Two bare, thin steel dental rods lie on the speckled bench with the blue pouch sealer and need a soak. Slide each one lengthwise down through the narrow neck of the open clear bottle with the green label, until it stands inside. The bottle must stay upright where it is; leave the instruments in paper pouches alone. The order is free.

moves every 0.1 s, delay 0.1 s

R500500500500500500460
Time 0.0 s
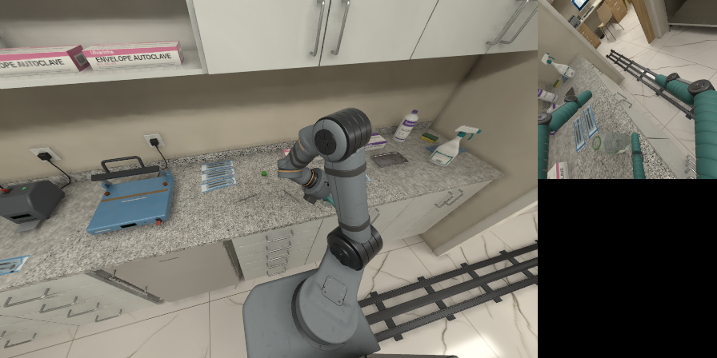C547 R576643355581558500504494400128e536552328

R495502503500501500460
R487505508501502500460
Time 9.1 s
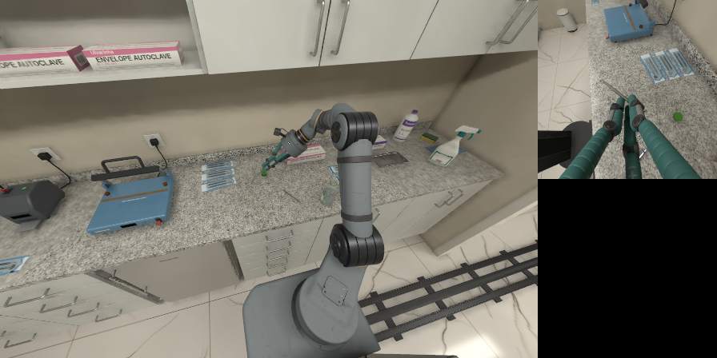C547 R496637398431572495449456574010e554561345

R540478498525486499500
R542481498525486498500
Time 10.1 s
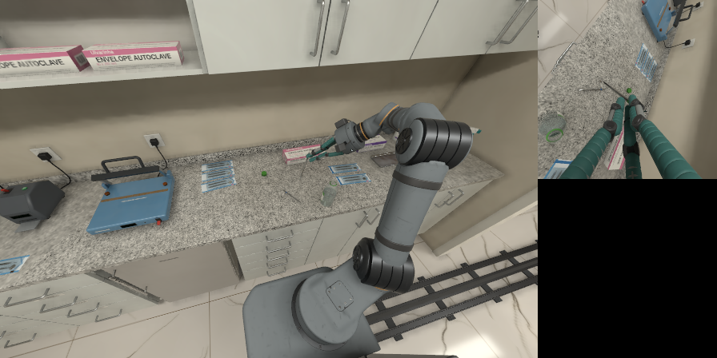C547 R546620395436571529423440477010e578552319

R552502497519489490500
R549503497514491492500e524509491
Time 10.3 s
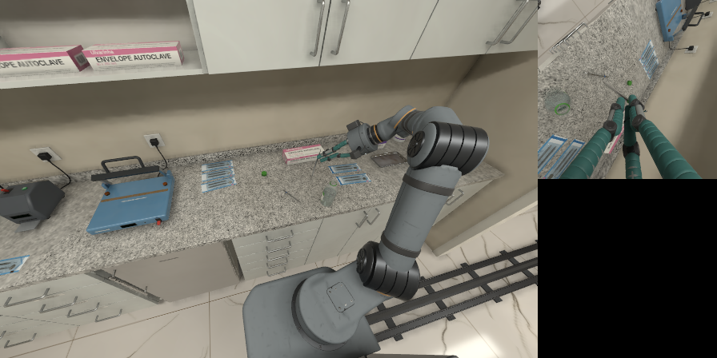C547 R557620394439571534422451462010e583553316

R543504497508494495500
R532504497504498497500
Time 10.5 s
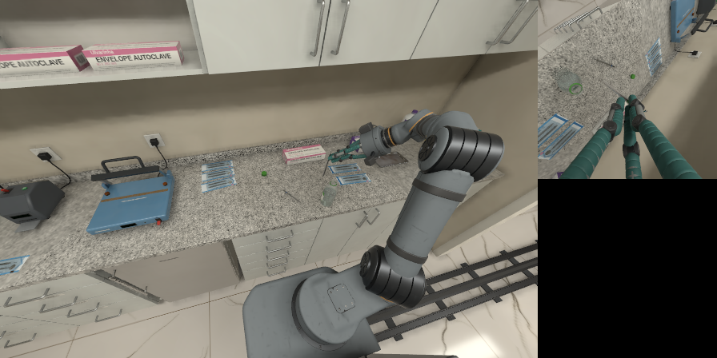C547 R569621394440571538422461451010e588555314

R522503499
R512502499500500499500
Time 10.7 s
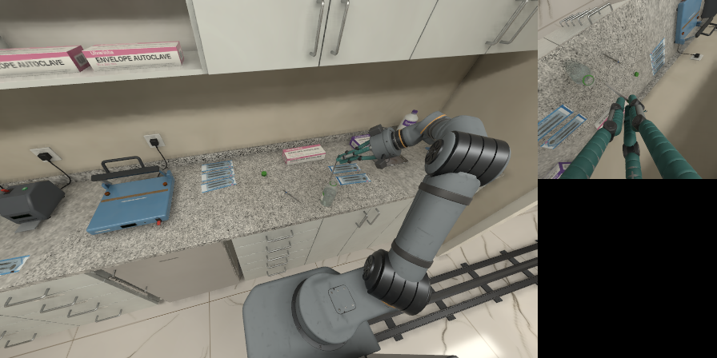C547 R575621393441571539423464448010e592557314

R506501499
R503500500
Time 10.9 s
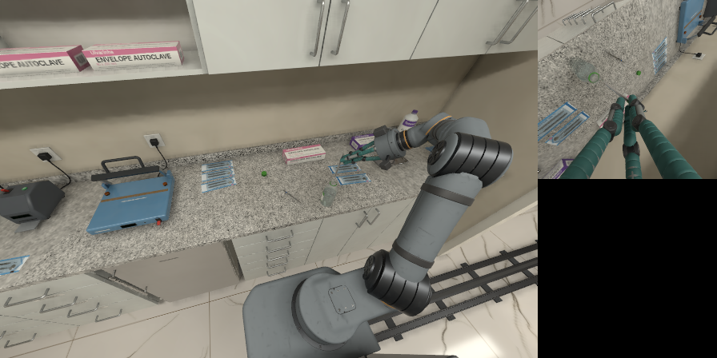C547 R579622393441571539422465448010e593557314

hold
hold
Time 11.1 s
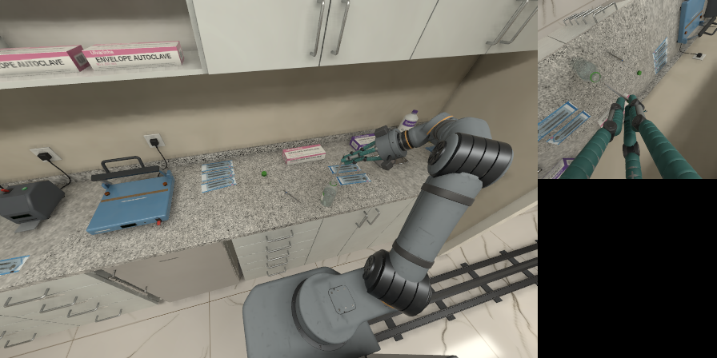C547 R580622393442571539422465448010e594558314

hold
R500500500
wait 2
R499503501500500499500
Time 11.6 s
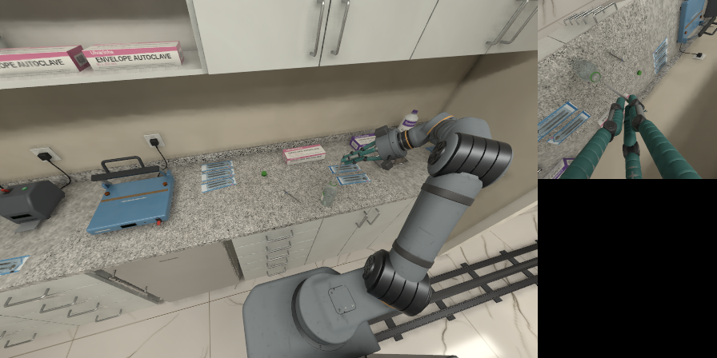C547 R580622393442571539422465448010e594558314

R498507502501500498500
R497511502501500498500
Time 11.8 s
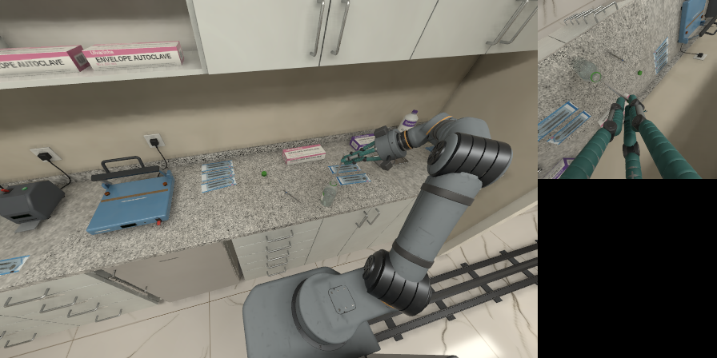C547 R580623393442572539422466448010e594558314

R499514501500500498500
R501519499500500498500
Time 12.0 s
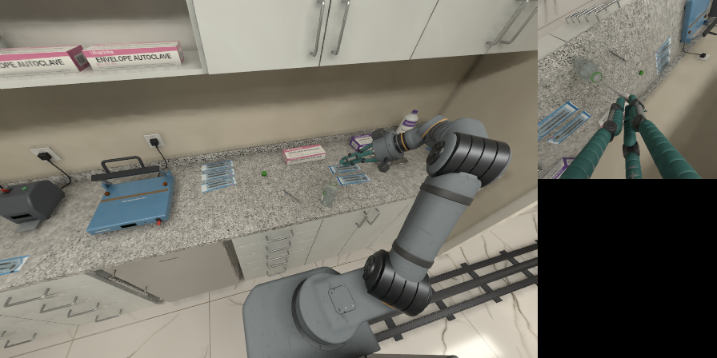C547 R579626393443572540421467448010e593558314

R501524499
R502528498
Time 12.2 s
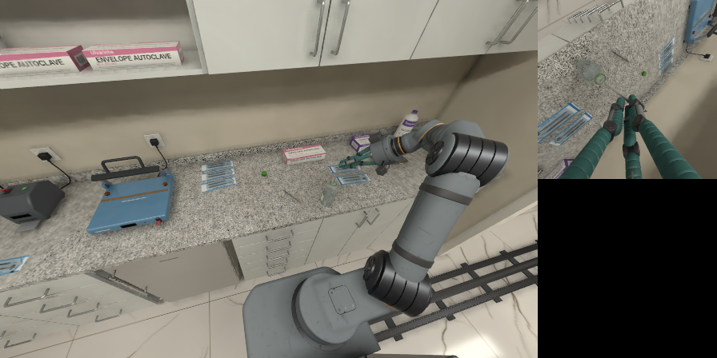C547 R579630393444573540421468448010e593558315

R503529498
R502530499
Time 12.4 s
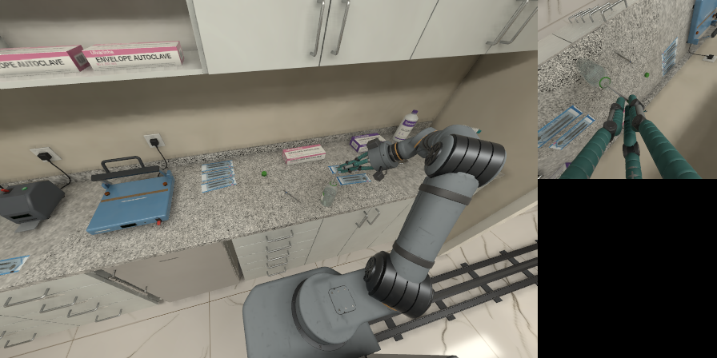C547 R580637393444573540421468448010e594559316

R501530499
R501526499
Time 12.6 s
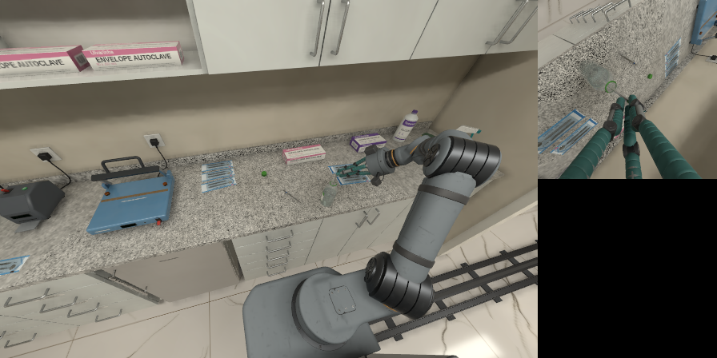C547 R580643393444573540421468448010e596562318

R501520499500500500500
R501512499
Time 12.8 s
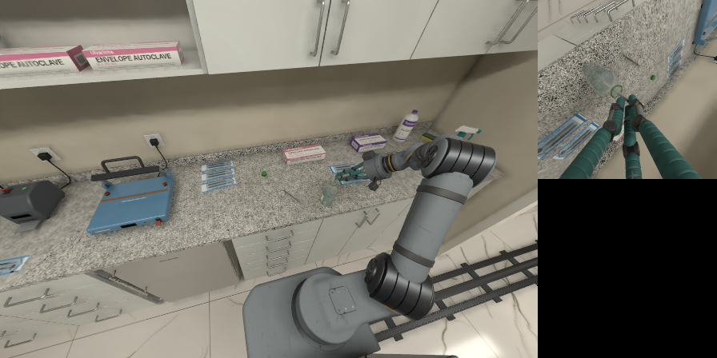C547 R580649392444573540421468448010e597564319

R500507500500500500514
hold
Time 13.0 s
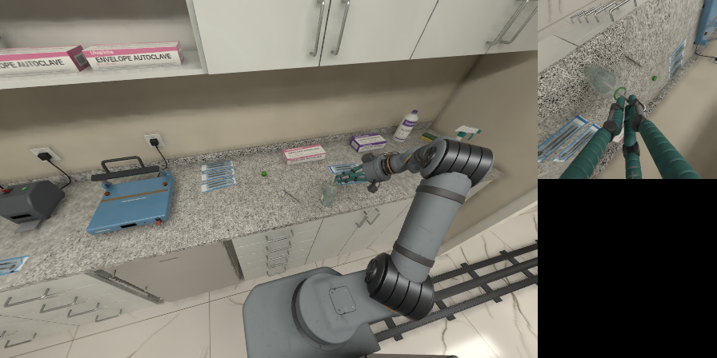C547 R581651393444573540421468448010e598565320

hold
hold
